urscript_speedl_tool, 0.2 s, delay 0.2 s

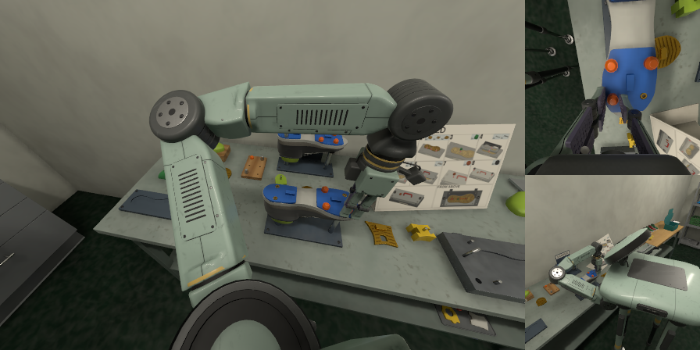R 217 359 250, 0 100 0, 25 0 97, 23. Base. Head -12 45. Camera 1350, 0 71 71, 100 0 0

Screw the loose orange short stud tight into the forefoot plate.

speedl(in_tool([0.000, -0.003, 0.001, 0.00, 0.00, 2.04]), a=5)
rq_move(255)
set_base([0.000, 0.000, 0.00])
set_head([0.00, 0.00])
